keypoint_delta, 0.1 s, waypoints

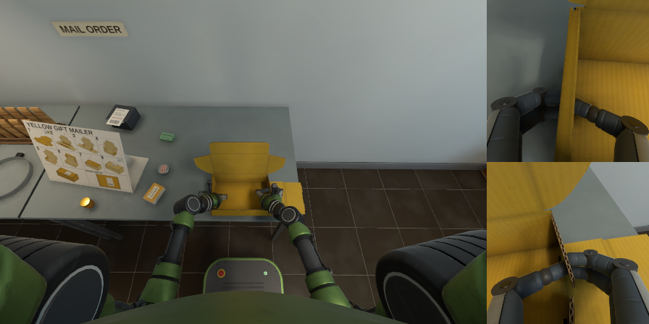R 117 894 381, 6 63 77, 100 0 -8, 0, tips 0 -7 126, 12 5 128, -12 8 132. L -140 911 357, -6 84 54, 100 7 1, 6, tips 0 12 128, 12 -11 130, -12 -11 129. Base. Head 0 60. Camera 926, 0 86 50, 100 0 0

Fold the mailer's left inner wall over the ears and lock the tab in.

R500501501t500516489i500487492m500482488 L500504501495499502504499502t500498500i500501500m500500500 B500500500 E497500
